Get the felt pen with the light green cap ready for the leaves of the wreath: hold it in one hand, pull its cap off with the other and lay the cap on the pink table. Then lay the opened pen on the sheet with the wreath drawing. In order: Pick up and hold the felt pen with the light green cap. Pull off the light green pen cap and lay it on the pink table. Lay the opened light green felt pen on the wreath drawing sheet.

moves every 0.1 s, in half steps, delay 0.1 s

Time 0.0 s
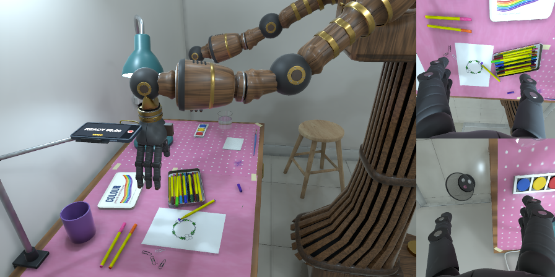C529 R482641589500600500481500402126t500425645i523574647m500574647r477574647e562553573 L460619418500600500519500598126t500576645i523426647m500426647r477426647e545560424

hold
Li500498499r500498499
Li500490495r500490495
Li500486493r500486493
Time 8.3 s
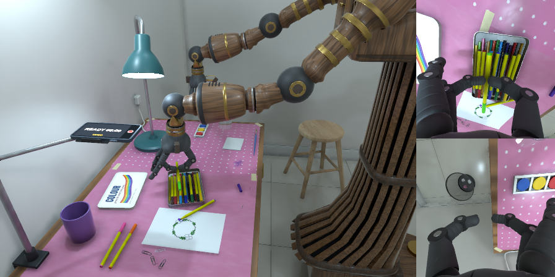C529 R482641589500600500481500402020t500480629i523602629m500518630r477602629e561553573 L467646457493600504598506520002t500513630i523422645m500493630r477416643e556574445

R501500496496500501500 L507480573516468497500
R502498487493500504500 L505482574516468497500
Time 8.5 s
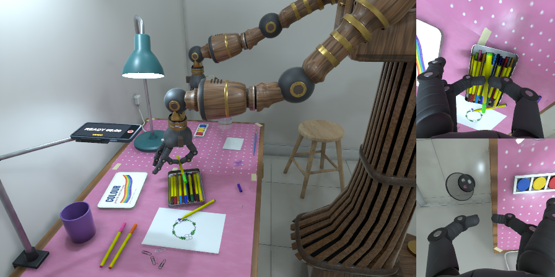C529 R482641589500600500481500402020t500480629i523602629m500518630r477602629e561553573 L468644462494599508596504529002t500513630i523422645m500493630r477416643e556574447

R503498478487498506500 L505484572515468495500
R506498467478498509500 L503484573515468495500
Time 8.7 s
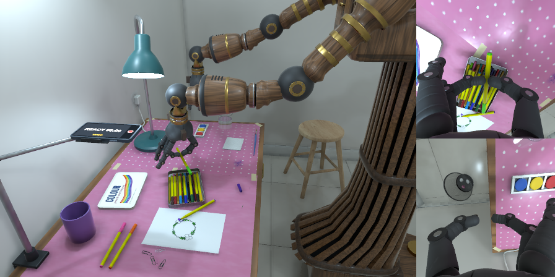C529 R482641586498600496482496402020t500480629i523602629m500518630r477602629e565558573 L469642473494599514590499544002t500513630i523422645m500493630r477416643e557574451

R507492458473498513500 L501486573515468495500
R511488450471498514500 L501488573516468492500
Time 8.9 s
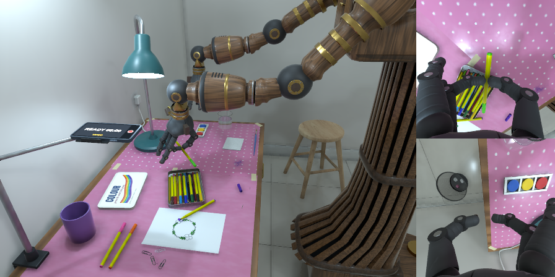C529 R483640582494599487483486402020t500480629i523602629m500518630r477602629e570564573 L469640481494598519583495555002t500513630i523422645m500493630r477416643e557573455

R514484445469496514500 L499488574516470492500
R515480444467496515500 L497488573517470494500
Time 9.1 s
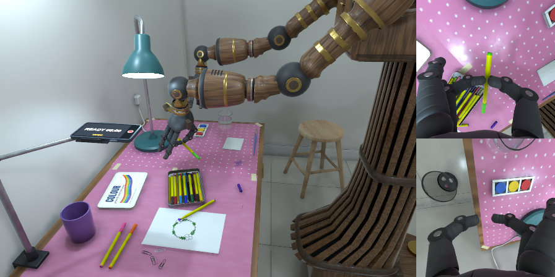C529 R484638576489596476485474405020t500480629i523602629m500518630r477602629e575570573 L469639490494597524576489564002t500513630i523422645m500493630r477416643e556572458

R519478441465498516500 L497486573516468492500
R520476439468498517500 L497486575516470492500
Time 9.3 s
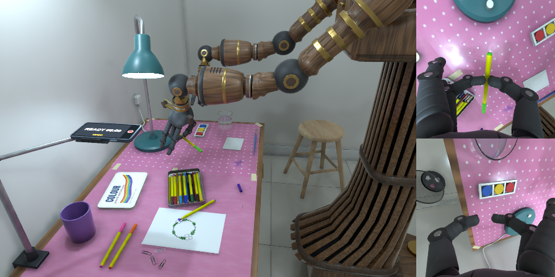C529 R485636569483592464488462408020t500480629i523602629m500518630r477602629e580574573 L469637498493595530567482572002t500513630i523422645m500493630r477416643e555571461

R523476436468496517500 L495484575518470492500
R524476433467496515500 L495482575518470492500
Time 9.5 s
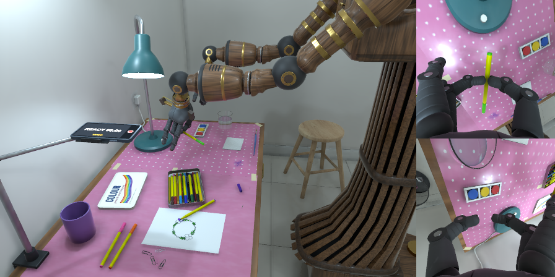C529 R487634564479587456491453412020t500480629i523602629m500518630r477602629e583577572 L468636504493594533560477577002t500513630i523422645m500493630r477416643e555570463

R525478429467496515500 L493478576518472492500
R524482425468496517500 L494474578520472489500
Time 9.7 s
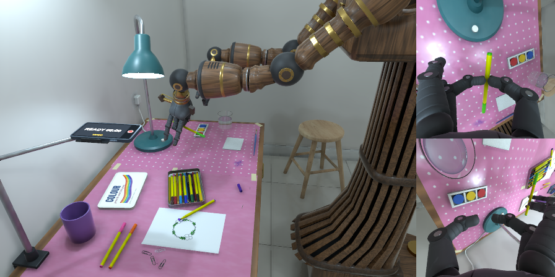C529 R490630554474578443496440420020t500480629i523602629m500518630r477602629e591582570 L468634515492591540547468582002t500513630i523422645m500493630r477416643e553567468

R522490427470498516500 L494474571518474490500i500501500m500509494r500495497
R520496432473498513500 L496474564516478492500
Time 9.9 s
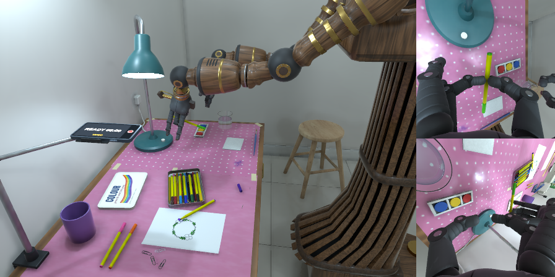C529 R492629548471571436501433426020t500480629i523602629m500518630r477602629e593584569 L467632522491589545539462584002t500513630i523422645m500493630r477416643e553565469

R515502444478498509500 L498476551513482494500
R510504461485498507500 L497482537509488497500
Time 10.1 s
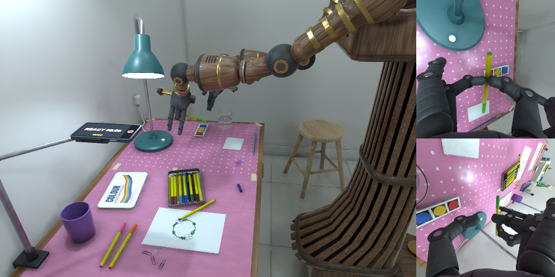C529 R495628538467560427506424435020t500480629i523602629m500518630r477602629e598587565 L467628531490586550529454584002t500513630i523423645m500493630r477413641e552563473

R506504479491500505500 L498490520506492498500
R501502491
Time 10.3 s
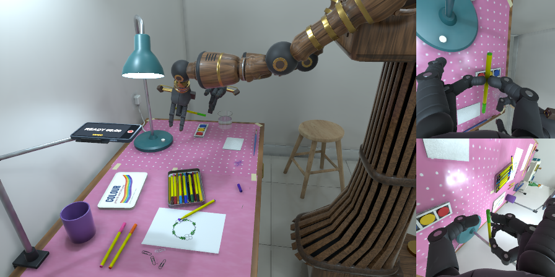C529 R495628535466556424508422438020t500480629i523602629m500518630r477602629e599588564 L466626534489585552525452584002t500513630i523423645m500493630r477411640e552562474

hold
R500498500
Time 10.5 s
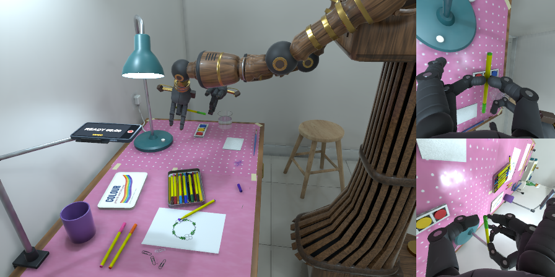C529 R495629534466555424508421439020t500480629i523602629m500518630r477602629e599588563 L466626535488584552523451584002t500513630i523423645m500493630r477411640e552562474

hold
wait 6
R492502496
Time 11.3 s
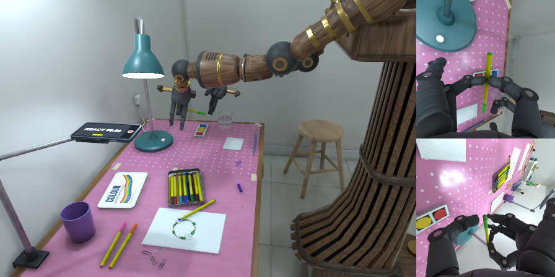C529 R495629534466555424508421439020t500480629i523602629m500518630r477602629e599588564 L466626535488584552524451584002t500513630i523423645m500493630r477411640e552562474

R482504491500498500500
R473506488
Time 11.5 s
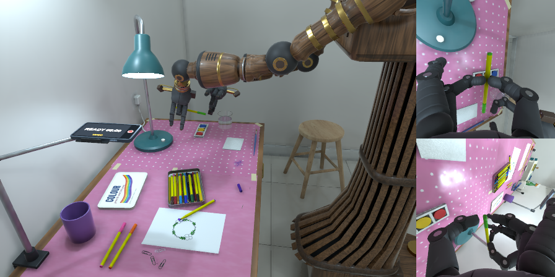C529 R494629533466555424508421439020t500480629i523602629m500518630r477602629e597586563 L466626535488584552524451584002t500513630i523423645m500493630r477411640e552562474

R468506487
R475504489
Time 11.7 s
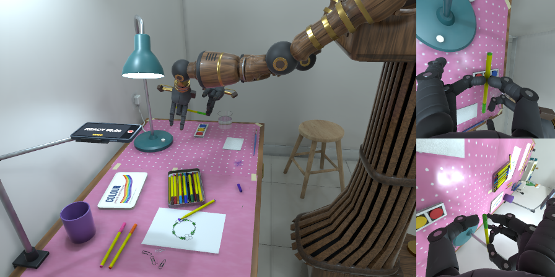C529 R491630532467555423508421440020t500480629i523602629m500518630r477602629e593584563 L466626534488584552524451584002t500513630i523423645m500493630r477411640e552562474

R484500495
R491498499
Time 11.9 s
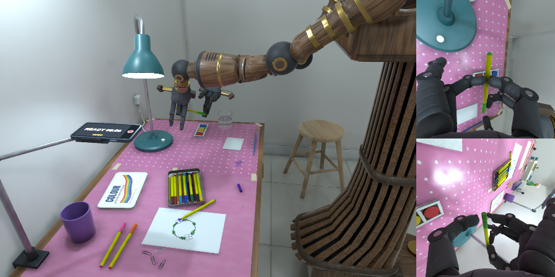C529 R488631531467555423508421439020t500480629i523602629m500518630r477602629e591583563 L466626534489584552524451584002t500513630i523423645m500493630r477411640e552562474

hold
hold
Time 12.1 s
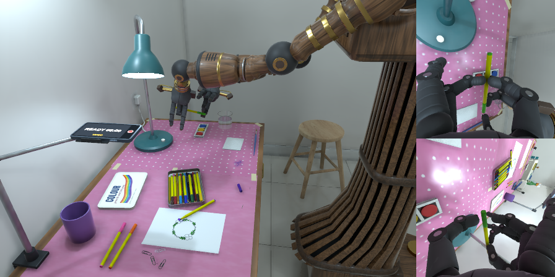C529 R487630531466555424508421439020t500480629i523602629m500518630r477602629e590583563 L466626534488584552524451584002t500513630i523423645m500493630r477411640e552562474

Rt500504500m500496500
Rt500505500m500495500
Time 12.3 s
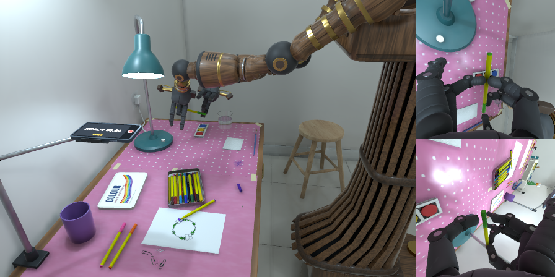C529 R487630531466555424508421439019t500481629i523602629m500517631r477602629e590583563 L466626535488584552524451584002t500513630i523423645m500493630r477411640e552562474

R502500499t500505500m500495500
Rt500504500m500495500
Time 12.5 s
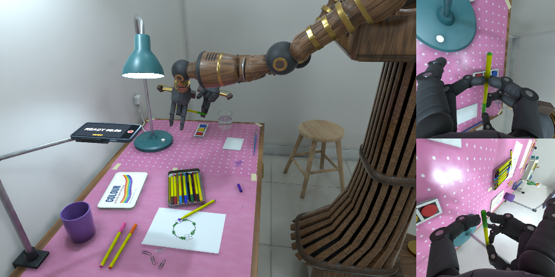C529 R487630531466555424508421439012t500484629i523602629m500513631r477602629e591583563 L466626535489584552524451584002t500513630i523423645m500493630r477411640e552562474

Rt500503500m500495500
Rt500503500m500495500
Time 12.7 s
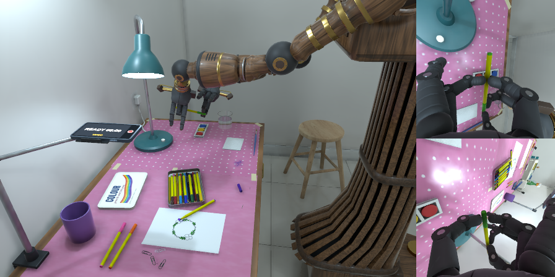C529 R488630531466555424508421439007t500486629i523602629m500511631r477602629e591583563 L466626535488584552524451584002t500513630i523423645m500493630r477411640e552562474

Rt500504500m500495500
Rt500499500m500498500
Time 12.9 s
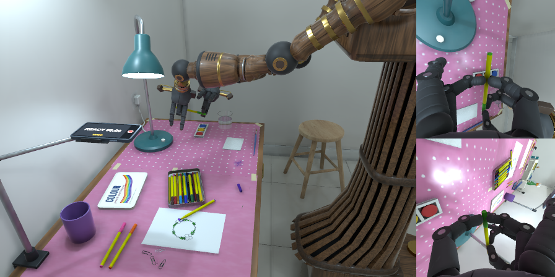C529 R488631531466555424508421439004t500487630i523602629m500509631r477602629e591583563 L466626535489584552524451584002t500513630i523423645m500493630r477411640e552562474

Rt500502498i500498502m500495497r500498502
Ri500496504m500495496r500496504
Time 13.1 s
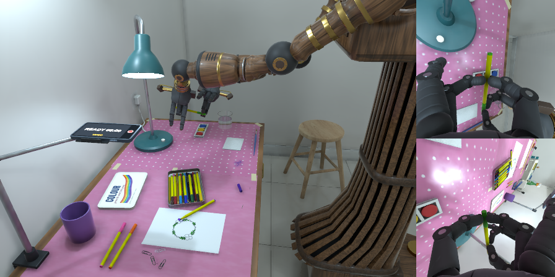C529 R488630531466555424508421439004t500486630i523602629m500508631r477602629e591583563 L466626534489584552524451584002t500513630i523423645m500493630r477411640e552562474

Rt500504498i500495504m500494497r500495504
Rt500505498m500494497
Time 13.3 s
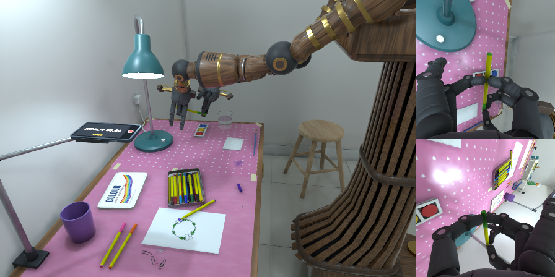C529 R488630531466555424508421439003t500487629i523599632m500508631r477599632e591583563 L466626535489584552524451584002t500513630i523423645m500493630r477411640e552562474

Ri500497502m500493496r500497502
Rt500505497i500496503m500492495r500496503
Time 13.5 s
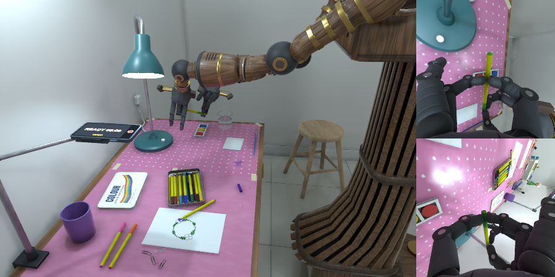C529 R488631531466555424508421439003t500487629i523597634m500508631r477597634e591583563 L466626535488584552524451584002t500513630i523423645m500493630r477411640e552562474

Rt500506497i500495504m500491495r500495503
Rm500490494r500495504 Lt500494495i500498499m500510493
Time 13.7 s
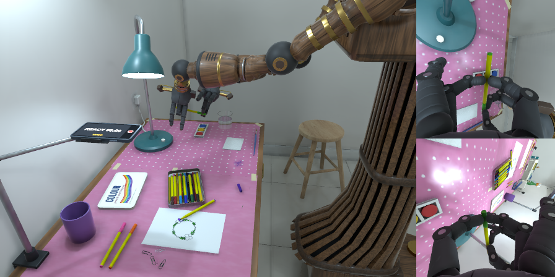C529 R488630531466555424508421439003t500487629i523595635m500508631r477595635e591583563 L466626535488584552524451584002t500513630i523423645m500493630r477411640e552562474

Ri500496503r500496503 Lt500490493i500497499m500516489r500499499
R502500499t500507496m500488493r500497502 Lt500488491i500498499m500519486
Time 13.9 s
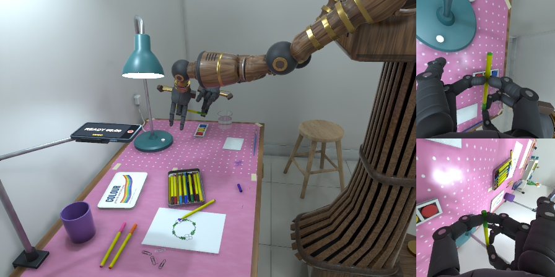C529 R488630531466555424508421439003t500487629i523592638m500508631r477592638e591583563 L466626535489584552524451584002t500513629i523421645m500493630r477411640e552562474

R506500498 Lt500487492
R510502499t500508495i500498501m500487492r500497502 Li500501500r500498499
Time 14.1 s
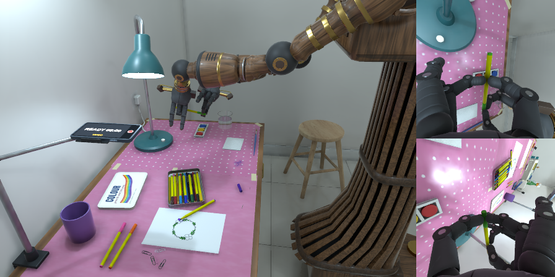C529 R488630531466555424509421439003t500487629i523591638m500508631r477590639e591583563 L466626535489584552524451584002t500513629i523421644m500493630r477413642e552562474

R514504498 Lt500487491i500501501
R520504498t500509495i500497501m500486491r500497502 Li500501501
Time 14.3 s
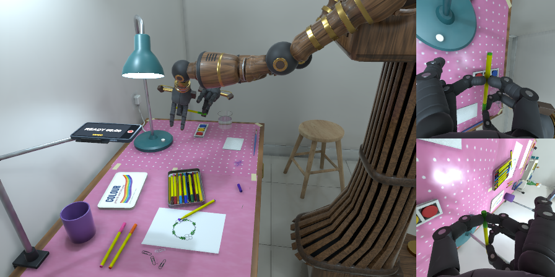C529 R488631531466555424509421439002t500487629i523589639m500507631r477589639e591583562 L467627534489585552524451584002t500513630i523421644m500493630r477414642e552562474

R526504496t500510494i500496502m500485490r500497502
R526504496
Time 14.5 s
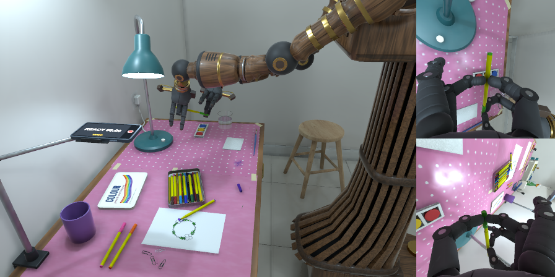C529 R492631530466555424508421439002t500488629i523587640m500507631r477587641e595586562 L466626535489584552524451584002t500513630i523422645m500493630r477412641e552562474

R526506496i500497502m500483489r500497501
R522504497t500511493i500496502m500483488r500498501
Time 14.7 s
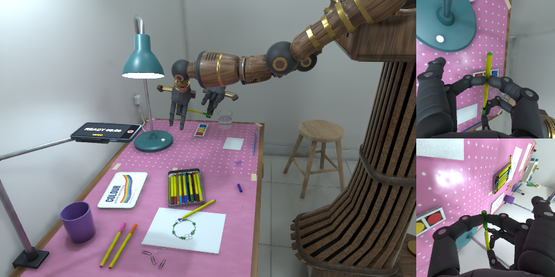C529 R495632530466555424508421439002t500488629i523585641m500507631r477585642e598587561 L466626535488584552524451584002t500513630i523422645m500493630r477412641e552562474

R512500498m500482488r500497501
Rt500512493i500497502m500481487r500497502
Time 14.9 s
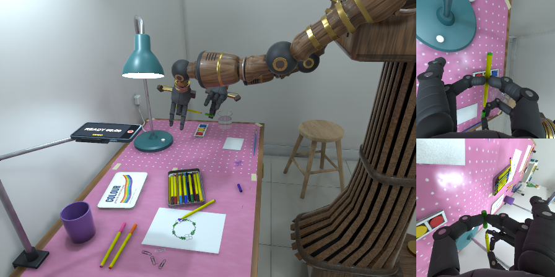C529 R496632530466555424508421439002t500488629i523583642m500507631r477584642e600588561 L466626535488584552524451584002t500513630i523422645m500493630r477412641e552562474

R500500500
Rt500513491i500497502m500480485r500497502
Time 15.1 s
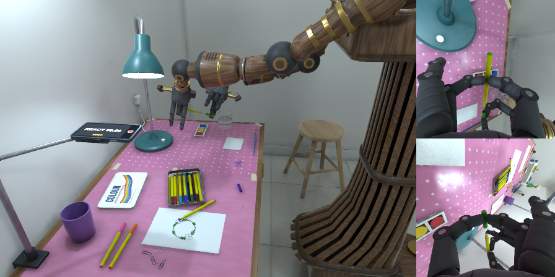C529 R496632530466555424508421439002t500488629i523582643m500507631r477582643e600588561 L466626535488584552524451584002t500513630i523422645m500493630r477412641e552562474

R503498501t500512492i500497501m500481486 L501500497m500518488
R513492500504498499500t500510493m500483488 L501502485498502501500t500489492m500516489
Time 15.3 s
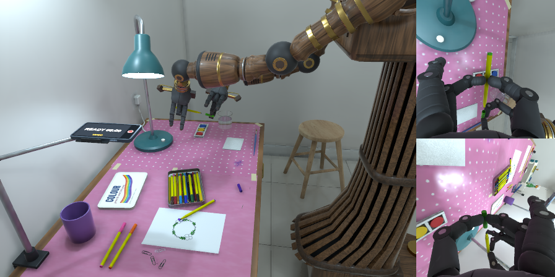C529 R496632530466555424508421439002t500488629i523581644m500507631r477581644e600588561 L466626534488584552524451584002t500513630i523422645m500493630r477412641e552562474

R525484500510496499500t500509494i500498501m500485489 L503504470494502502500t500490493m500514491
R543476503514494498500m500486490 L504508448491504503500t500491494m500513492
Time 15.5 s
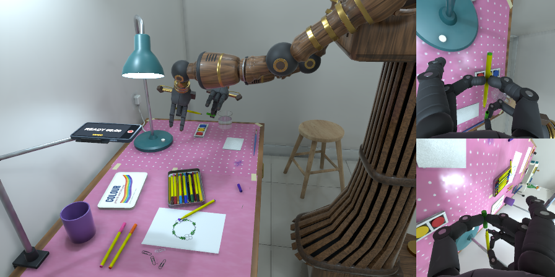C529 R499631530468558425509423437002t500488629i523579645m500507631r477580645e602589560 L466627531488585551525453585002t500513630i523422645m500493630r477412641e553564473

R561474507520492496500t500508495m500487491 L506512429488506502500m500512492
R575480515525492494500 L508516415486506502500m500512493
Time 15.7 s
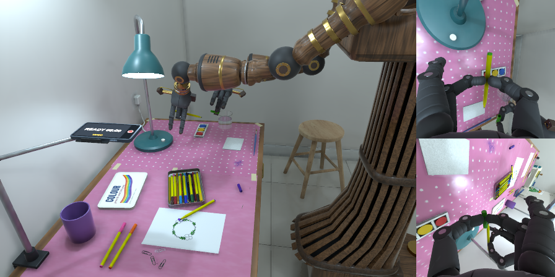C529 R506628531471564429510428431002t500488629i523578645m500507631r477580645e607591558 L467629523489588547527457586002t500513630i523422645m500493630r477412641e554567470

R583488528529492493500t500507496m500488492 L507518407484506503500m500511493
R582504538530490490500 L506518403482508504500t500492494
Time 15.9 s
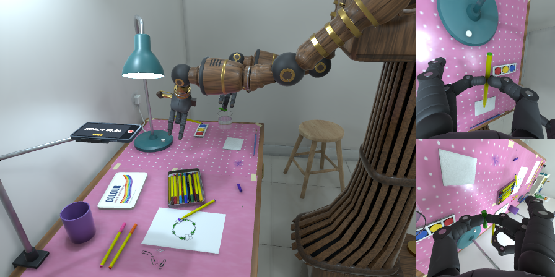C529 R515627534474572436510436424002t500488629i523578645m500507631r477580645e614593556 L468631513489590542530463588002t500513630i523422645m500493630r477412641e557571465

R576522546530492488500 L506516403482508502500t500492495
R566538552528494489500 L506518403482508502500
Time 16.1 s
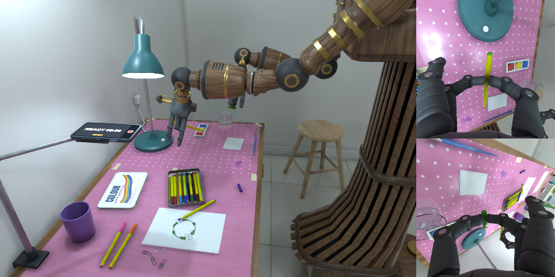C529 R521628537478578442510442419002t500488629i523578645m500507631r477580645e616593556 L468632504489592537532468589002t500513630i523422645m500493630r477412640e557572463

R557548553528494489500 L504518402484508501500m500511494
R545558553528496489500 L504518402484508501500
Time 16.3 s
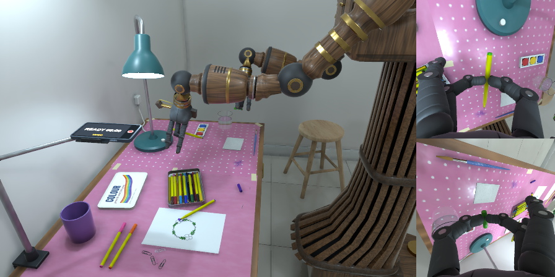C529 R530635545484586452509453412002t500488629i523578645m500507631r477580645e623595557 L469635491489595530536475590002t500513630i523422645m500493630r477412640e559575456

R533568550528498489500 L505518401484508501500
R516576541526500489500 L506516403484508501500
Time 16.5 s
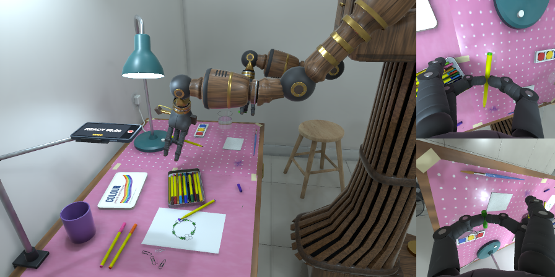C529 R534642551488591461508462408002t500488629i523578645m500507631r477580645e625595557 L469637479489596525539481590002t500513630i523422645m500493630r477412640e560577451

R504578530522500491500 L504516404484508501500
R499570517515500495500 L504518402484508501500
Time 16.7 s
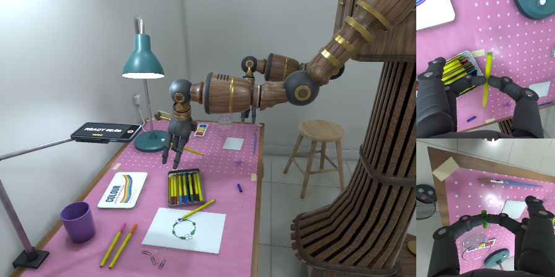C529 R535649554491594467507468406002t500488629i523578645m500507631r477580645e625595557 L470638471489597520541486590002t500513630i523422645m500493630r477412640e560577448

R499558504 L504516402484508501500
R500540500502502499500 L504516402484508501500
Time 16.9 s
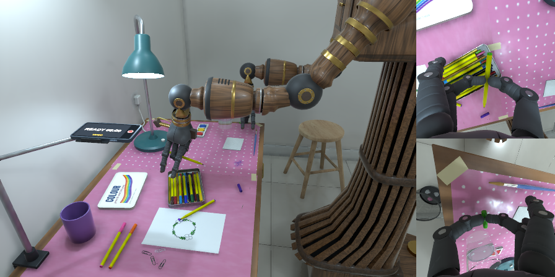C529 R534657556492596472506472404002t500488629i523578645m500507631r477580645e623595557 L470640460489598515544491589002t500513630i523422645m500493630r477412640e561578443

R500524500t500505497m500491494 L504516402484508501500
Rt500502499m500497498 L504516402485506501500
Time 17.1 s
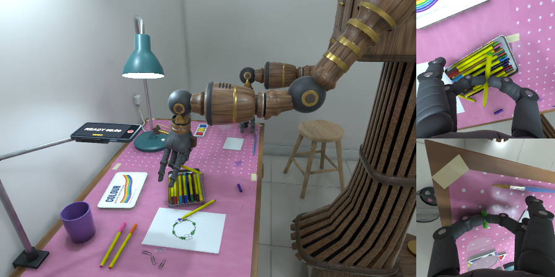C529 R534661555492596472506472404002t500488629i523578645m500507631r477580645e623595557 L470642449489599509547497588002t500513630i523422645m500493630r477412640e561578438

R502498499t500499500m500501500 L504516404485506501500
Rt500497500m500502500 L504518404485508501500
